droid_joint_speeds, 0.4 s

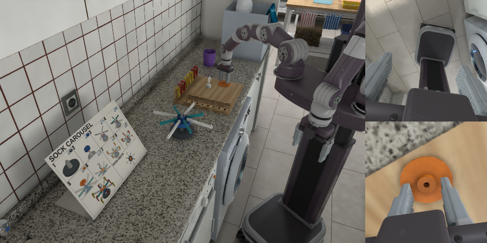R joints 103 78 15 42 0 45 65, -54 -704 37, 0 0 -100, -22 98 0, 42. L joints -5 14 17 117 0 32 5, 382 156 280, 0 0 -100, 0 -100 0, 94. Torso joints 919. Base. Camera 1200 506 971, -48 -64 -59, -80 60 0

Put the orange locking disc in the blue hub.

[0.00, 0.07, -0.01, -0.04, -0.01, -0.04, 0.01, 0.56, 0.00, 0.00, 0.00, 0.00, 0.00, 0.00, 0.00, 0.00, 0.000, 0.000, 0.000, 0.000]
